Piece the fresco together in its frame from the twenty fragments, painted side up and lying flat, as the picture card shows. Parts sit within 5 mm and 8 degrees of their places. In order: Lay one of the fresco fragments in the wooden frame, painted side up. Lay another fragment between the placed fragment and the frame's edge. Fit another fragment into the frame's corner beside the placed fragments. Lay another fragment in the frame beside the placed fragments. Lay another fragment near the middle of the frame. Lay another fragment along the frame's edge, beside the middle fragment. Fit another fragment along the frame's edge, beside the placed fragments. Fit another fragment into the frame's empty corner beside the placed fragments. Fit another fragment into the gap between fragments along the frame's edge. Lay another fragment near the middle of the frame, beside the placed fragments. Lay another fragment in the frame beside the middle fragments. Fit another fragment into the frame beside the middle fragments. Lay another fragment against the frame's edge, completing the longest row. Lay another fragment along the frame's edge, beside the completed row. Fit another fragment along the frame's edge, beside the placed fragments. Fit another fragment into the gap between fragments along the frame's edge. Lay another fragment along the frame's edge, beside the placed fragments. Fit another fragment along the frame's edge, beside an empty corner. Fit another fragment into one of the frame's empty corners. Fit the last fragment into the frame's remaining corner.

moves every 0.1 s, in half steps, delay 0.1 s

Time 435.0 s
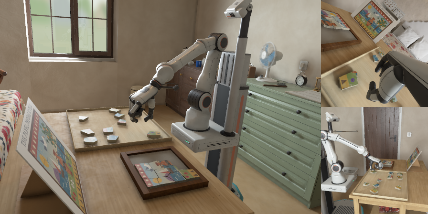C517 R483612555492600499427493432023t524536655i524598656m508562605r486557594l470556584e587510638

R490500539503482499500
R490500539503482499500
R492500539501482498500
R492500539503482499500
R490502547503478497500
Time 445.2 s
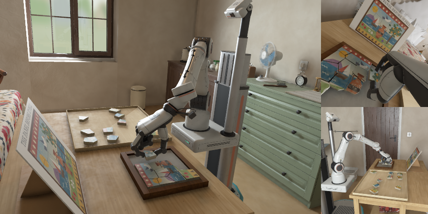C517 R499619477498600499406498465019t524539654i524595656m509564589r486561579l469560572e556516587

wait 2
R501500503
R501502504499498502500
R501506504
R499506502
R499510502
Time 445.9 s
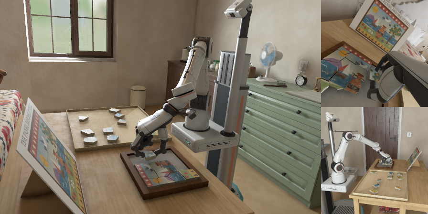C517 R499620477498600499407497464019t524539654i524595656m509564589r486561579l469560572e556516587

R501512503
R502514501
R503512497
R503510497
R502506501
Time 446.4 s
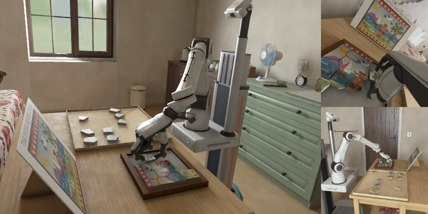C517 R499624477498600499407497464019t524539654i524595656m509564589r486561579l469560572e556516586

R499502502
R499500502
hold
hold
hold
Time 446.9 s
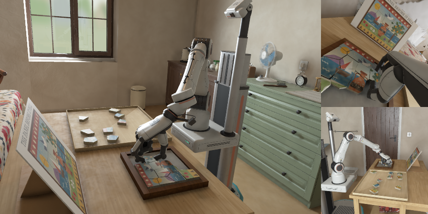C517 R499625477498600499407497464019t524539654i524595656m509564589r486561579l469560572e556517585

Rt500503499i501497499
Rt500500501i500499500
Rt500499500i500501500
Rt500498500i500502500
Rt500498499i500502499
Rt500497500i500503500
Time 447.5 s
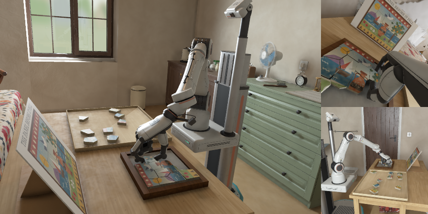C517 R499625477498600499407497464023t524536655i524597656m509564589r486561579l469560572e556517585

Rt499496500i499504500m500499506r500497504l501498504
Rm500499508r500496505l500498504
Rm500500508r500497509l501497508
Rt500499500m500500508r500499506l500499505
Rm500499507l501500505
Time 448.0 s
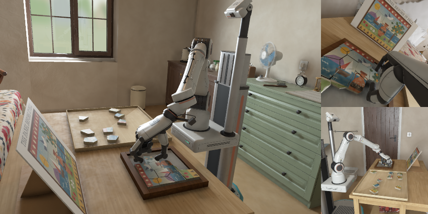C517 R499625477498600499407497464028t523532655i523601656m509563598r486557587l469556579e556517585

Rm500499506r500500503l501500502
R501492503r500500503l501500502
R501480503r500500503l500500502
R498468506r500500503l500500502
R493460510500502500500
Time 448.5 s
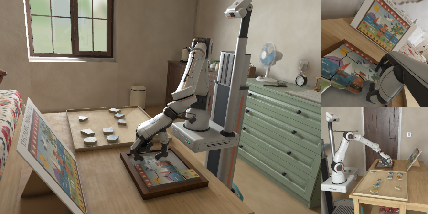C517 R499623477497600498407497464028t523532655i523601656m509562605r486557592l469557583e556516586

R477466528500506500500l501499501
R455480551500508500500l501499501
R437494568501512498500
R428496576500514500500
R424498581500514500500
